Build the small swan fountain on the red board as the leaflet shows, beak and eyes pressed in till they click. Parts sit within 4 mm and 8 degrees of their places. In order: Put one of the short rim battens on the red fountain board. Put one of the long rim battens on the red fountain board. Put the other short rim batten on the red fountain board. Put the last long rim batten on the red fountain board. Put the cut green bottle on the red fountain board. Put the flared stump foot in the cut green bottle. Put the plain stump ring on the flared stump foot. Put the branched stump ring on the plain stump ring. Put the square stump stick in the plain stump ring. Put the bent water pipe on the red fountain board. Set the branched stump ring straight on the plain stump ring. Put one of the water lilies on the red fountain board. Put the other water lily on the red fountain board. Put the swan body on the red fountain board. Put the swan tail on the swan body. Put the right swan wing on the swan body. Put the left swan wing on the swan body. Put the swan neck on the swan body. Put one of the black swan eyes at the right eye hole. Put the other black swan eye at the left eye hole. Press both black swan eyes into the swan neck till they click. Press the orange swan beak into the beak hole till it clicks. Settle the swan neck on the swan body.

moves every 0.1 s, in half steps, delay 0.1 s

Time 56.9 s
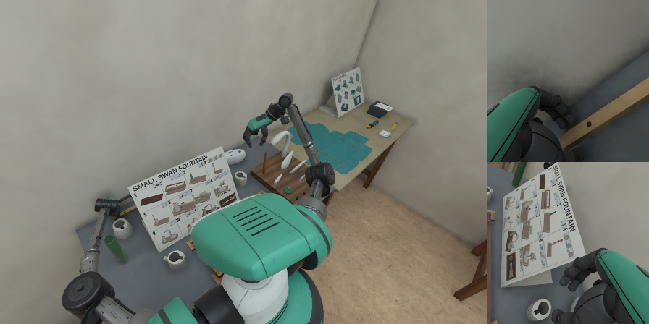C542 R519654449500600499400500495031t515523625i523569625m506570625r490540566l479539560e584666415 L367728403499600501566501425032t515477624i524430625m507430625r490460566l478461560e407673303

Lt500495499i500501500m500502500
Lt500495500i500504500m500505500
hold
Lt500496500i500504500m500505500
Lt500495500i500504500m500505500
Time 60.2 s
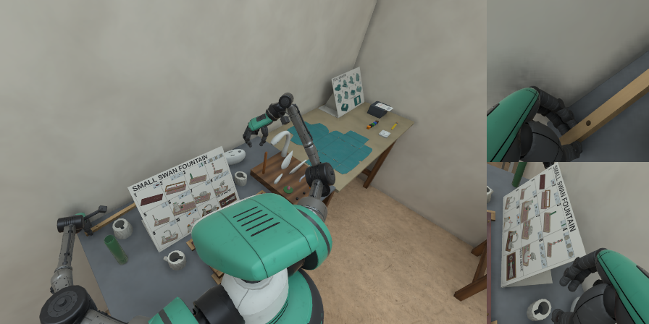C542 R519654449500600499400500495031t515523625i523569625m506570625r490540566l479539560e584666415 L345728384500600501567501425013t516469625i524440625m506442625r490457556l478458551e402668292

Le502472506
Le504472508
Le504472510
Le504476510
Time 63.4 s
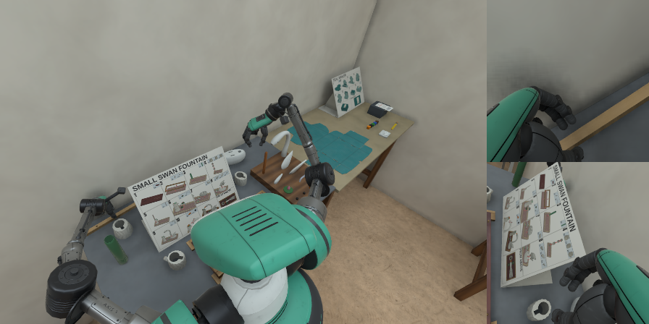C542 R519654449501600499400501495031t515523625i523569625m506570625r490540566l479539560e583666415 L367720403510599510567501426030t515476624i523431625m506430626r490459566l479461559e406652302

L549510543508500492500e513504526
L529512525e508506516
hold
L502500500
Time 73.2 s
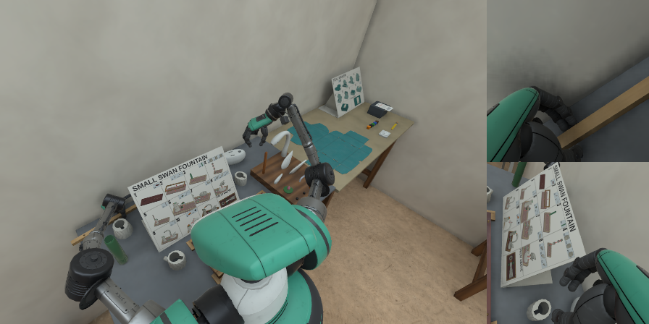C542 R519654449501600499400500495031t515523625i523569625m506570625r490540566l479539560e583666415 L371729407499600501571501429025t515474624i524434626m507434626r490460566l478461560e410656310

Lt500496500i500506500m500506500
Lt500496500i500506500m500506500
Lt500499500i500506500m500503500
Lt500497499i500502499m500502499
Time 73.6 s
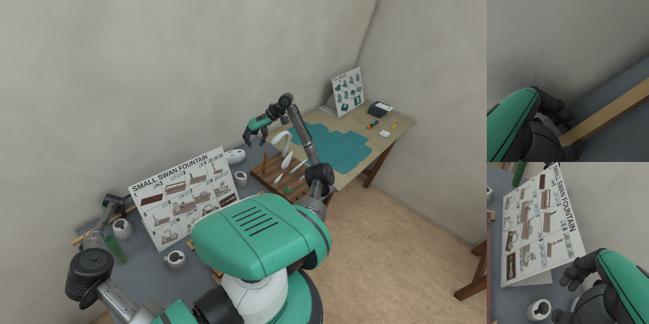C542 R519654449501600499400500495031t515523625i523569625m506570625r490540566l478539560e583666415 L371728407499600501571501429015t515471625i524440626m507440626r490460566l478461560e410656310

Lt501491497i499503498m499504497r500500498l501499498
Lt501486496i499505498m499506497r500500497
Li499505498l501499497
L500498500i499506498r500500497l501500497
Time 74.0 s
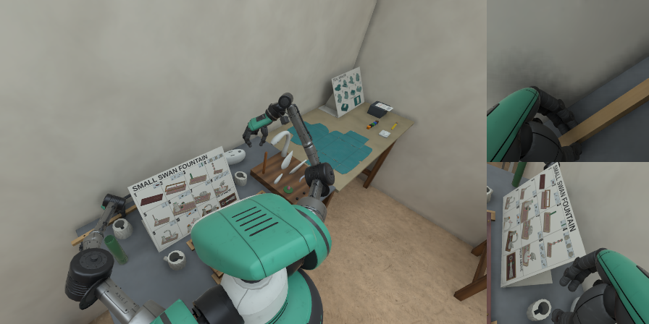C542 R519654449501600499400500495031t515523625i523569625m506570625r490540566l479539560e583666415 L371729407499600501571501429014t515470624i524441625m506441625r490460565l479461558e410656310

L500490500r500500497
L500464500r500500497l500500498
L500434500r500500497l500500498e502464490
L500408498e502454488
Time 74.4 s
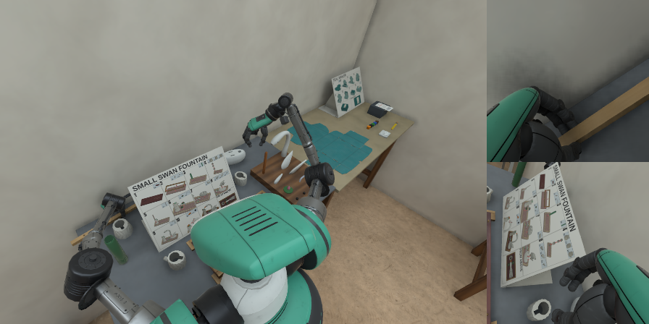C542 R519655449501600499400501495031t515523625i523569625m506570625r490540566l479539560e583666415 L371726407499600501571501429013t515470624i524441625m506441625r490460561l479460555e410654309

L500392498r500499497l500499498e504454484
L500388498e506456488
L498386500r500499498l500499498e510458492
L500390500e512462498
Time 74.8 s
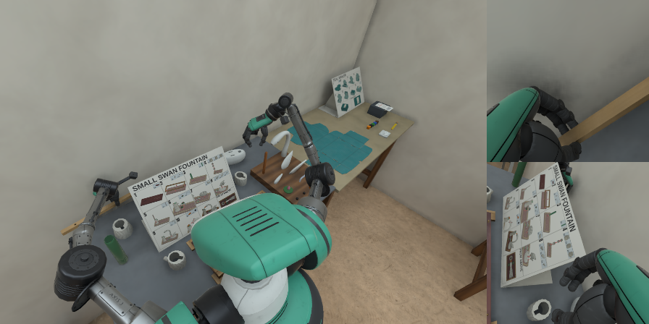C542 R519654449500600499400500495031t515523625i523569625m506570625r490540566l479539560e584666415 L371704406499600501571502429013t515470624i524441625m506441625r490460558l479459553e411644307

L500386500r500499498l500499498e514466506
L500386498e518468506
L502388498e522468511
L514390500r499498499e528464513
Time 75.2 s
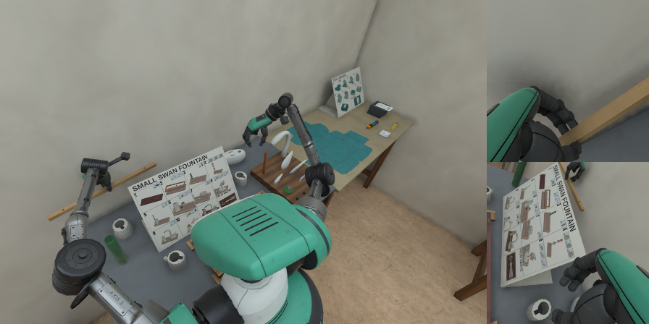C542 R519655449501600499400501495031t515523625i523569625m506570625r490540566l479539560e583666415 L370679406499600501571501429013t515470624i524441625m506441625r490459556l478458551e414637307

L530398497
L560422496500502500500
L588452494
L604476491
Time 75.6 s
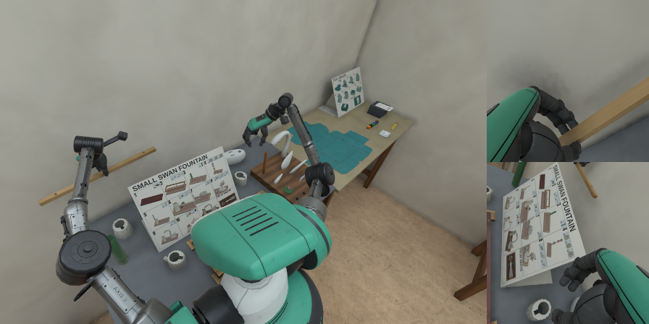C542 R519654449501600499400500495031t515523625i523569625m506570625r490540566l478539560e583666415 L378658406499600501570501429013t515470624i524441625m506441625r490457556l478458551e419628308

L610492491e509462470
L612500493498502498500e513468478
L612504493e518470486
L612510497
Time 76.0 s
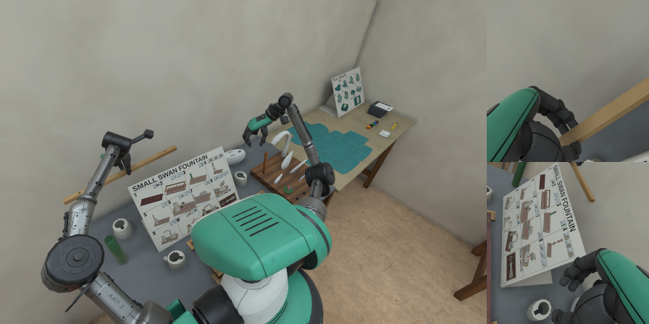C542 R519654449501600499400500495031t515523625i523569625m506570625r490540566l479539560e584666415 L401655404499600501570501428013t515470624i524441625m506441625r490457556l478458551e420620301

L610514499500502500500
L610520501
L608526503498502498500e528482517
L606532507498502498500e533484523
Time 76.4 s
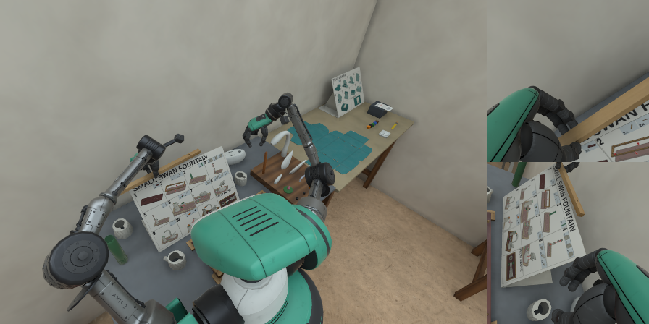C542 R519654449501600499400501495031t515523625i523569625m506570625r490540566l479539560e583666415 L425659404499600501569502428013t515470624i524441625m506441625r490457556l478458551e425616301

L604538509e533490529
L600544511500502500500e533496535
L598548513500504498500e537498541
L598552515e541502545
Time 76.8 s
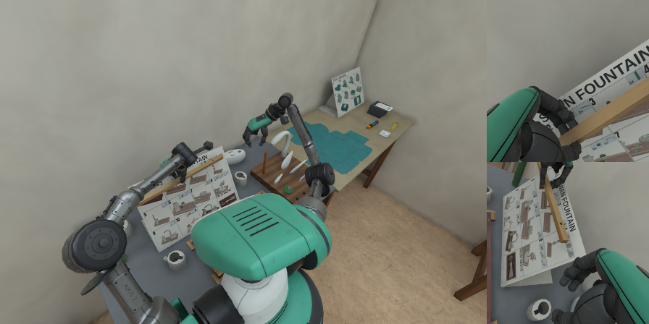C542 R519654449501600499400501495031t515523625i523569625m506570625r490540566l478539560e583666415 L448667406499600501568501427013t515470624i524441625m506441625r490457556l478458551e432613308

L596550515e545506547
L582544512500502500500e537514543
L566536510e521524539
L538520505e507520526
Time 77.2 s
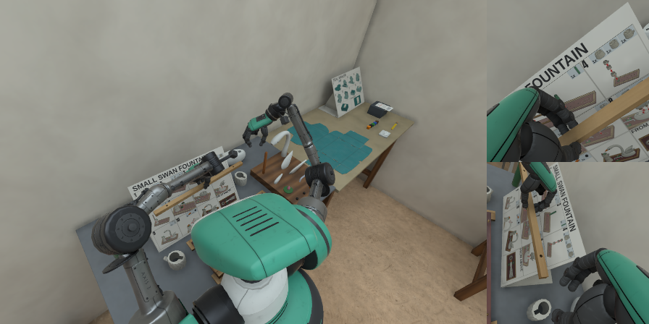C542 R519655449501600499400500495031t515523625i523569625m506570625r490540566l478539560e583666415 L468678409499600500567501426013t515470624i524441625m506441625r490457556l478458551e441614317

hold
hold
hold
hold
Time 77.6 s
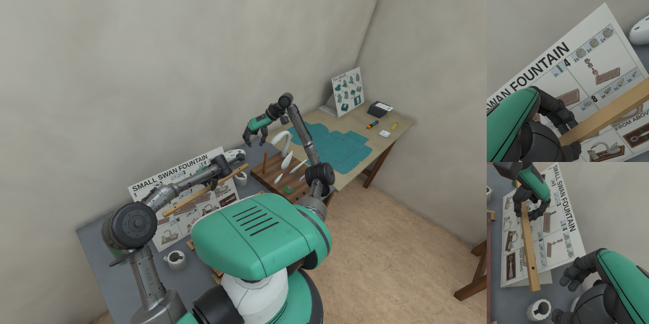C542 R519654449501600499400500495031t515523625i523569625m506570625r490540566l478539560e584666415 L473681409500600500567501425013t515470624i524441625m506441625r490457556l478458551e442617320

B495496500
B485489500
B476482499
B470478499
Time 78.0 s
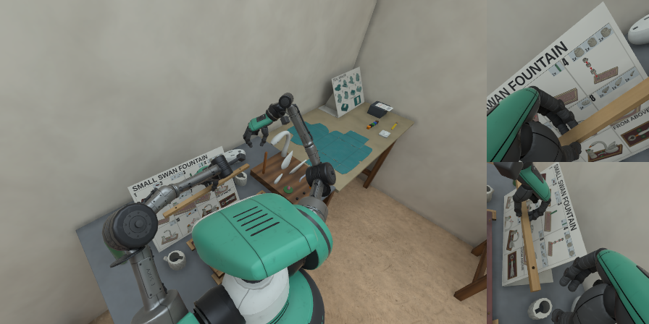C542 R520655449501600499400501494031t515523625i523569625m506570625r490540566l478539560e587666414 L475681409500600500567500425013t515470624i524441625m506441625r490457556l478458551e446617320

B469477499
B472479499
B478483500
B487490500
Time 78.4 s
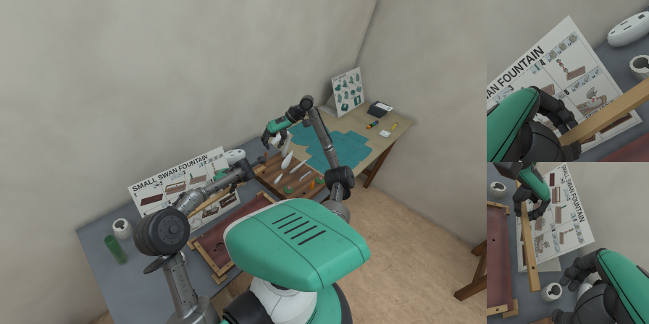C542 R540654446500600499400500495031t515523625i523569625m506570625r490540566l479539560e603666411 L493680406499600500566501425013t515470624i524441625m506441625r490457556l478458551e461617317

hold
hold
hold
hold
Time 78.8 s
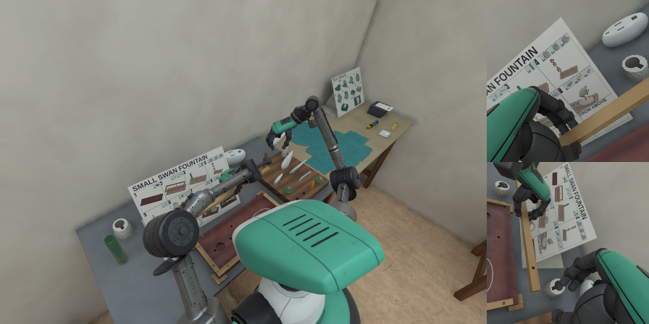C542 R542654445500600499400500495031t515523625i523569625m506570625r490540566l479539560e607666411 L496681406500600500566501425013t515470624i524441625m506441625r490457556l478458551e465617317

hold
hold
hold
hold
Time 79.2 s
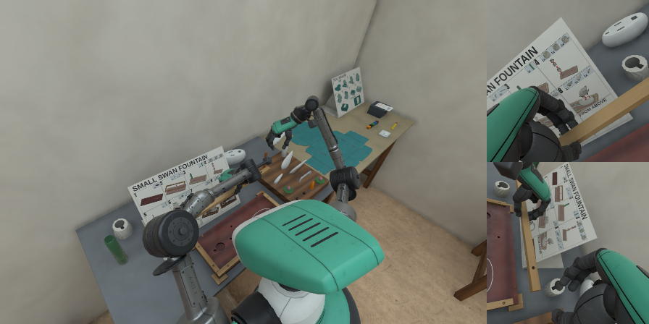C542 R543654445500600499400500495031t515523625i523569625m506570625r490540566l478539560e607666411 L497681406500600500566501425013t515470624i524441625m506441625r490457556l478458551e466617317

L498530500e486524512
L498562500e471550525
L496586502e463574533
L496596504500498500500e463588533
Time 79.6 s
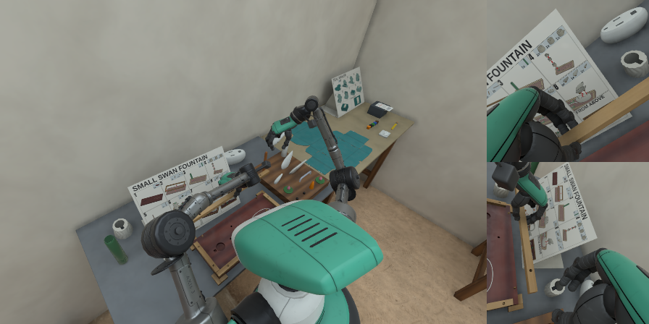C542 R543654445501600499400500495031t515523625i523569625m506570625r490540566l479539560e607666411 L496688406500600500566500425013t515470624i524441625m506441625r490457556l478458551e462622319

L496606502e467598533
L498600502e473600525
L500584500e478592517
L500564498e484576508
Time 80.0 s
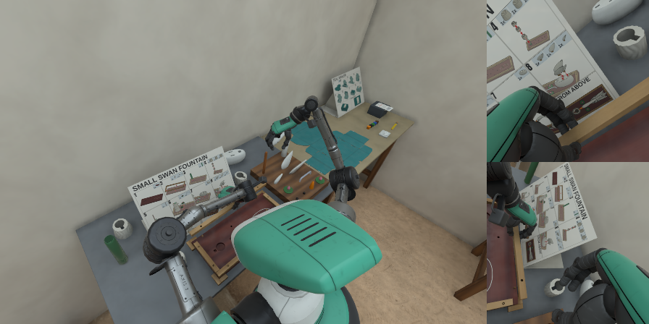C542 R542655445501600499400501495031t515523625i523569625m506570625r490540566l478539560e607666411 L495709407500600500567500426013t515470624i524441625m506441625r490457556l478458551e455643326

L500536498e492546504
L500510500
hold
hold
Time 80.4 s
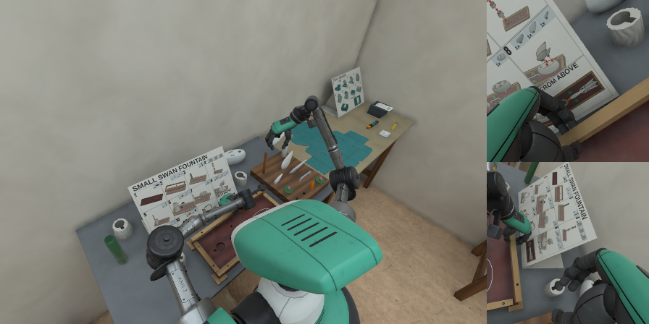C542 R543654445501600499400500495031t515523625i523569625m506570625r490540566l479539560e607666411 L495718407500600500567500426013t515470624i524441625m506441625r490457556l478458551e453653327

hold
hold
hold
L502498500
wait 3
Lt500487497i499507498l501501501
hold
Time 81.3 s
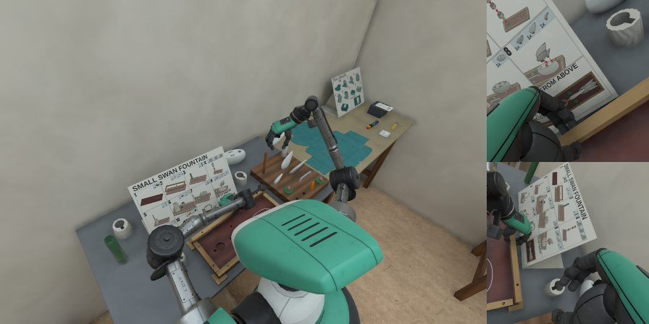C542 R543654445501600499400500495031t515523625i523569625m506570625r490540566l478539560e607666411 L495718407500600500567500426013t515470624i524441625m506441625r490457556l478458551e453653327

hold
Ll501501501
Lt502487496
Ll501501501
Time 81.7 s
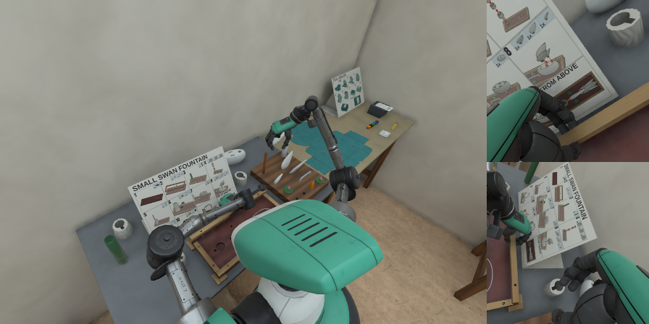C542 R543654445501600499400500495031t515523625i523569625m506570625r490540566l478539560e607666411 L495718407500600500567500426013t514470624i524441625m506441626r490457556l479460552e453653327

hold
hold
hold
L500504500500498500500
L498510502e498522502
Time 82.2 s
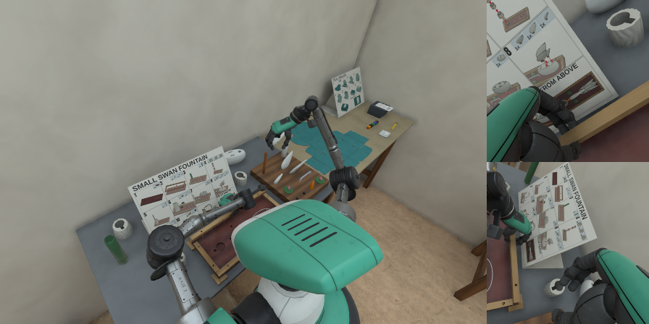C542 R543654445501600499400500495031t515523625i523569625m506570625r490540566l479539560e607666411 L495718407500600500567500426013t514469624i524441625m506441626r490457556l479460552e453653327

L498512502500498500500e498526502
L500510500e498522500
L502506500
L500508500
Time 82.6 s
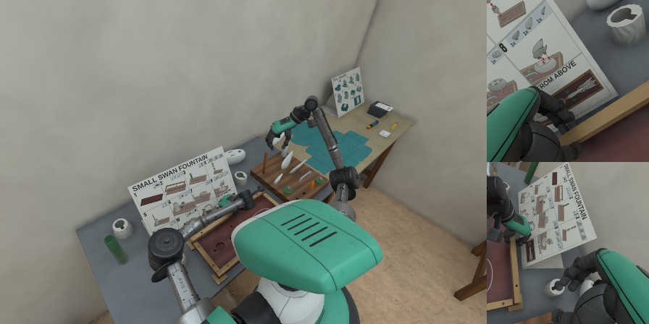C542 R542654445501600499400500495031t515523625i523569625m506570625r490540566l478539560e607666411 L495721407500600500568500427013t514469624i524441625m506441626r490457556l479460552e453657328

L500510500
L500514500e498522500
L500514500e496530498
L500512498e496524498
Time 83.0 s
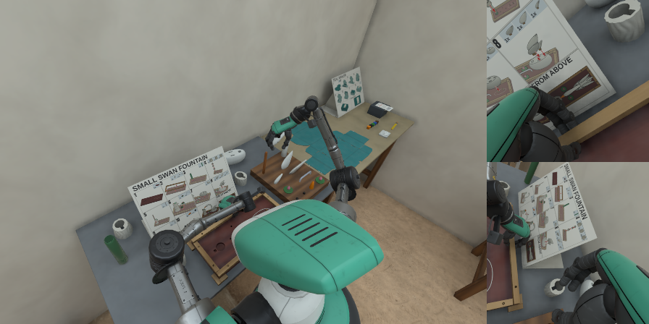C542 R543655445501600499400500495031t515523625i523569625m506570625r490540566l479539560e607666411 L495723407500600500568500427013t514469624i524441625m506441626r490457556l479460552e453660328

L500508498
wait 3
Lt501493498i499503499m500503499l500501501
Lt501500500i500501500m500501500l500500501
Lt500501500i500499500m500499500l500499500
Lt500502500i500498500m500498500l500499500
Lt500502500i500497500m500497500
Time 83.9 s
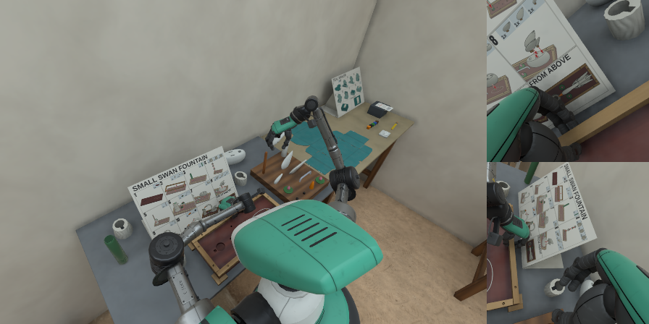C542 R543654445501600499400500495031t515523625i523569625m506570625r490540566l479539560e607666411 L495724407500600500568500427015t514471624i524441626m506440626r490457556l478460553e453663328

Lt500503500i500497500m500497500
Lt500510500i500490500m500490500r500502504l501500502
Lt501517500i500486500m500486500r500501503
Lt501523500i500484500m500484500r500502507l501501505
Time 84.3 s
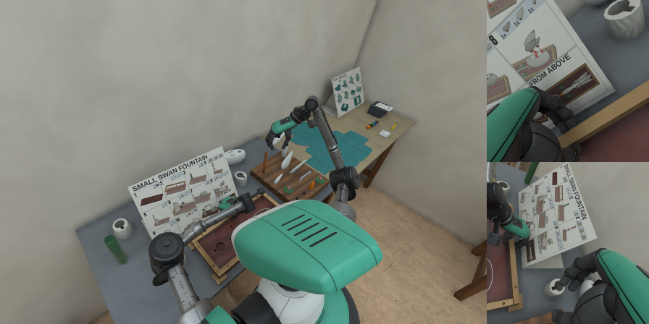C542 R543654445501600499400500495031t515523625i523569625m506570625r490540566l479539560e607666411 L495724407500600500568500427021t514472624i524436626m506436626r490457556l478460553e453663328

Lt501521499r500500504
Lt501515499r500500504l500501504
Lt500508499r500500502
Lt500498501r500500502l500500502
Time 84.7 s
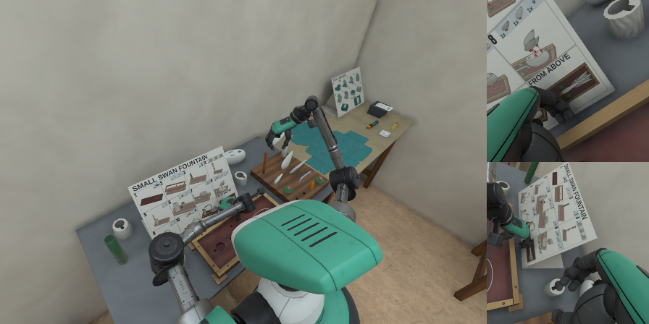C542 R543654445501600499400500495031t515523625i523569625m506570625r490540566l478539560e607666411 L495725407500600500568500427061t516496623i524421626m506420626r490458563l479461558e453664328

L500498500t499491501
Lt499488501r500500502
L500498500t500488501r500501501
L500484500t500491500r500501501
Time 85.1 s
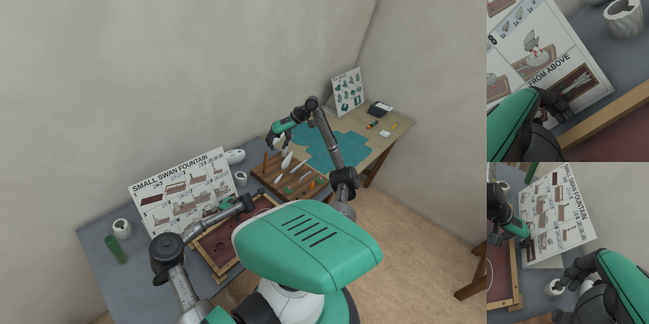C542 R543654445500600499400500495031t515523625i523569625m506570625r490540566l479539560e607666411 L495725407500600500568500427057t515492624i524420626m506420626r490459565l478461559e453663328

L500460500t500494500r500501501
L498440498t500499500
L492432494t500502500
L472436485500504500500t500503500
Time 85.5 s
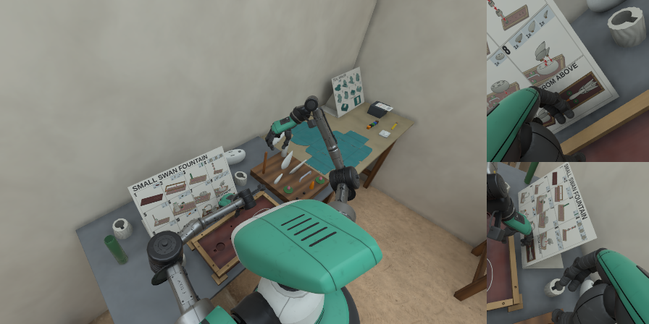C542 R543654445501600499400500495031t515523625i523569625m506570625r490540566l479539560e607666411 L495717407500600500568500427048t515484624i524420626m506420626r490460566l478461560e452660327

L441446472500508498500e449472453
L419460460500512498500e432478432
L409468452500514500500e430484418
L407472450500514500500e436490412
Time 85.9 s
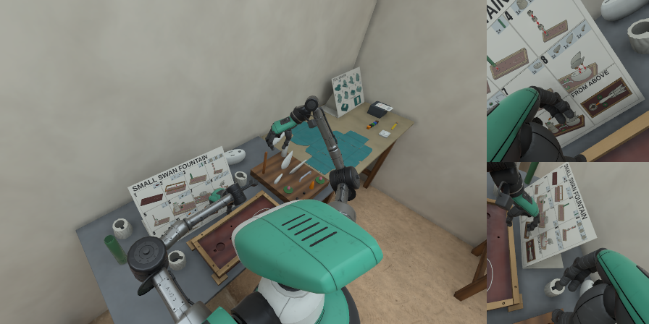C542 R543655445500600499400500495031t515523625i523569625m506570625r490540566l479539560e607666411 L484705402500600500564500423051t515486624i524420626m506420626r490460566l478461560e442655318

L407472450500514500500
L407472452500514500500
L407472452498514500500
L407474450498514500500e467498407
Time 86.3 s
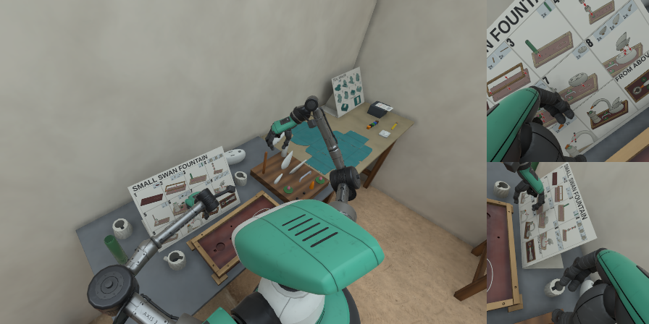C542 R543654445500600499400500495031t515523625i523569625m506570625r490540566l479539560e607666411 L464699391500600501555501416051t515486624i524420626m506420626r490460566l478461560e429654298

L407474450500514500500e476498409
L407472450500512500500e484502416
L405470453500512500500e490504422
L405472453500514500500e494506426
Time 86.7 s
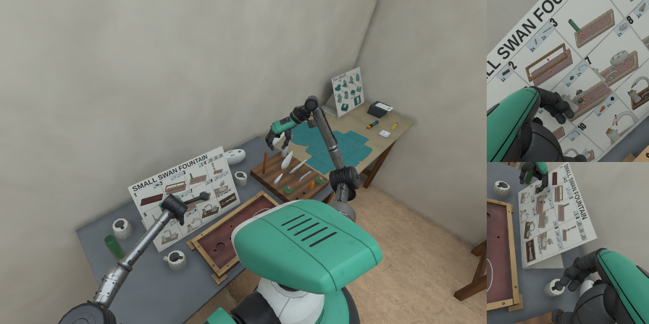C542 R543654445500600499400500495031t515523625i523569625m506570625r490540566l479539560e607666411 L443693380500600501546501411051t515486624i524420626m506420626r490460566l478461560e424654278

L407474452500514500500e498504434
L407472452500514500500
L407472450500514500500
L407474450500514500500
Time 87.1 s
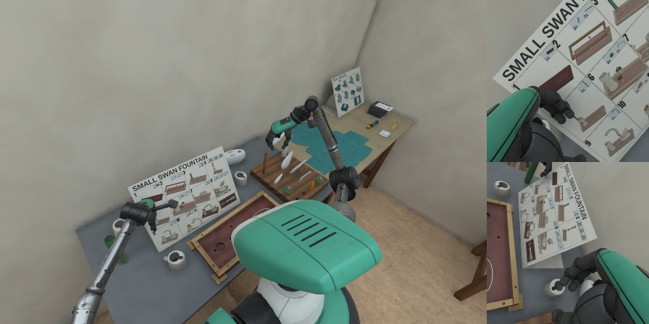C542 R543654445501600499400500495031t515523625i523569625m506570625r490540566l479539560e607666411 L422687370500600501536501407051t515486624i524420626m506420626r490460566l478461560e423655263

L407472450500514502500
L407474452498514502500
L407476452498514500500e504494486
L427494462500510500500
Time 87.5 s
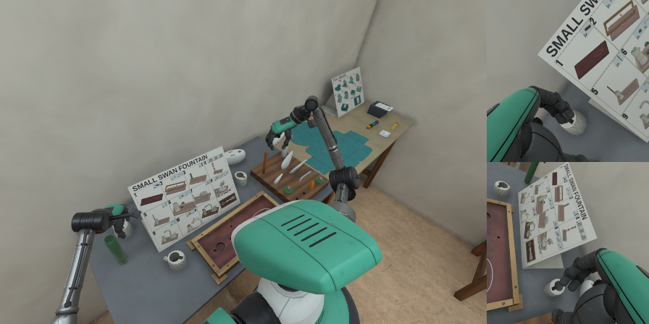C542 R543654445500600499400500495031t515523625i523569625m506570625r490540566l479539560e607666411 L402681359500600501526501404051t515486624i524420626m506420626r490460566l478461560e424657256

L457526477500506500500
L482538490
L494520498
L500504500500500502500
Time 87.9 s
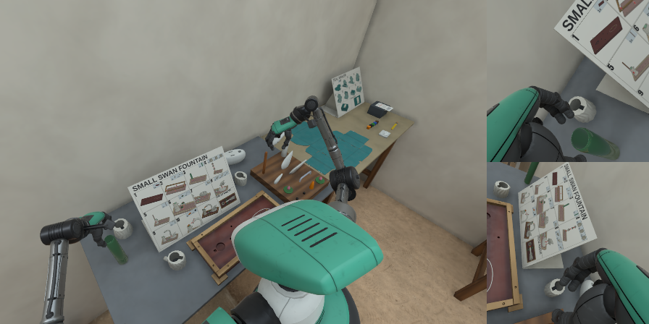C542 R542654445501600499400501495031t515523625i523569625m506570625r490540566l479539560e607666411 L391685354501600501521500402051t515486624i524420626m506420626r490460566l478461560e424658254

hold
hold
L504518500
L504538502500500502500
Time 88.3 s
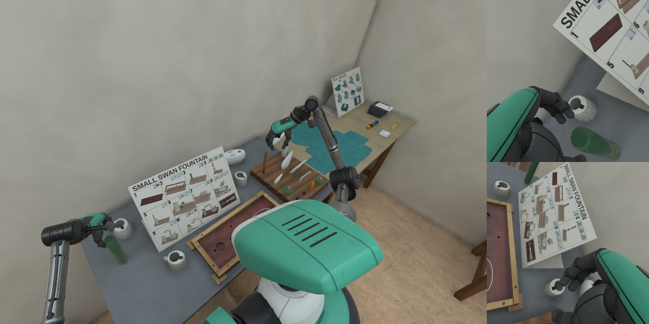C542 R543654445500600499400500495031t515523625i523569625m506570625r490540566l479539560e607666411 L391685354500600501521501402051t515486624i524420626m506420626r490460566l478461560e424658254

L504546502
L502540500
L500524500
hold
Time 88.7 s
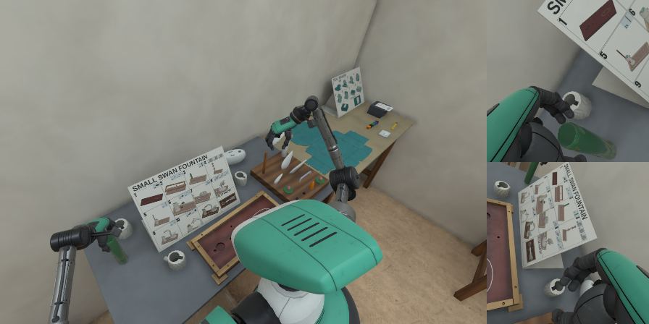C542 R543654445501600499400501495031t515523625i523569625m506570625r490540566l478539560e607666411 L391694354499600501521501402051t515486624i524420626m506420626r490460566l478461560e424660252

hold
hold
Lt500495500i500505500m500506500
hold
Lt500495500i500505500m500506500
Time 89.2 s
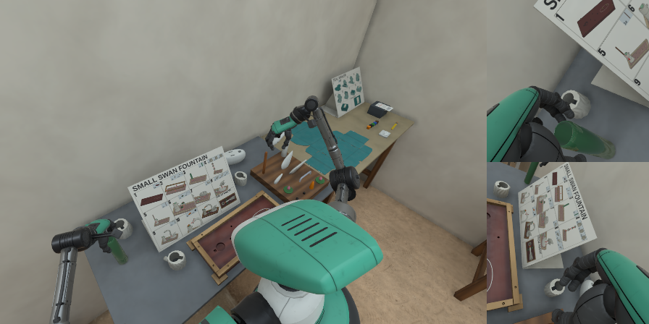C542 R543654445501600499400500495031t515523625i523569625m506570625r490540566l479539560e607666411 L391695354499600501521501402047t515485624i524422626m506422626r490460566l478461560e424661252

Lt500496500i500506500m500506500
Lt500496500i500506500m500506500
Lt500496500i500506500m500506500
Lt500496500i500506500m500506500
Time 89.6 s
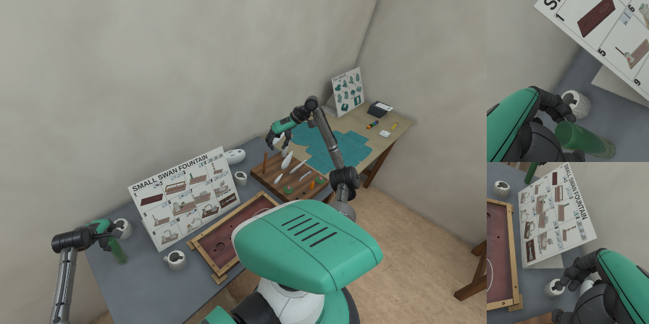C542 R543654445501600499400500495031t515523625i523569625m506570625r490540566l479539560e607666411 L391695354499600501521501402034t515479624i524430626m506430626r490460566l478461560e424661252

Lt500496500i500506500m500506500
Lt500496500i500506500m500506500
Lt499500500m500501500
Lt500495499i499503499m500502498r500500499
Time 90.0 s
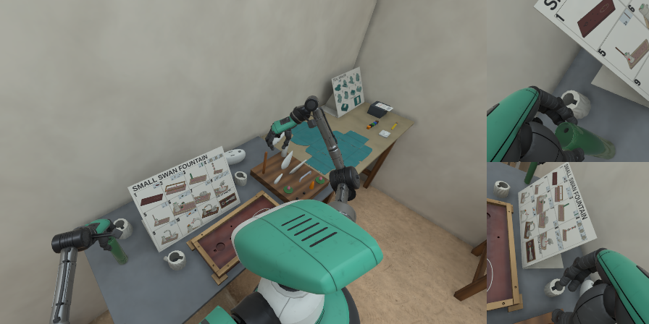C542 R543654445501600499400500495031t515523625i523569625m506570625r490540566l479539560e607666411 L391695354499600501521501402027t515478625i524435626m506435626r490460566l478461560e424661252

Lt501490498i499503499m500503498r500500497l501500497
hold
L500496500t501490498i500504499m500505499r500500497
L506480500500502500500i500505499r500500497l501499497
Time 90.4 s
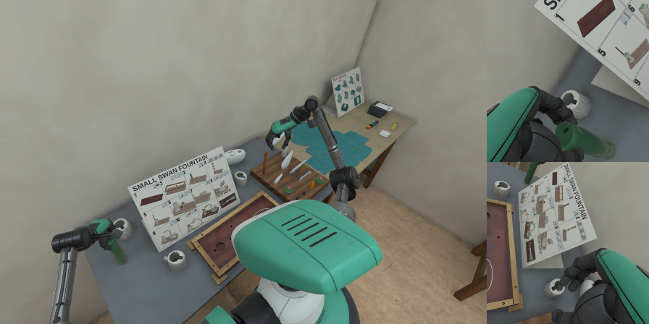C542 R543654445501600499400501495031t515523625i523569625m506570625r490540566l478539560e607666411 L391695354499600501521501402026t515477624i524435626m506435625r490460563l479461557e424661252

L518456502500504500500
L542448505500512500500r500500497
L572454512500524500500r500499497l500500498
L594462515500530500500e500484504
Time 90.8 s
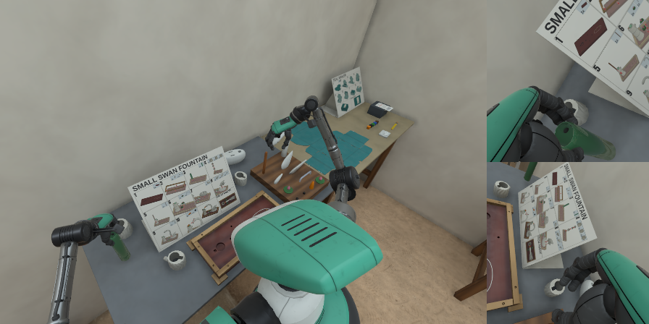C542 R543654445501600499400501495031t515523625i523569625m506570625r490540566l479539560e607666411 L398687355499600501514501401026t515477624i524435626m506435626r490460560l479460554e424659253

L600466515500532500500
L602468515500532500500r500499499l500499499
L604472515500534498500
L604476515500534498500
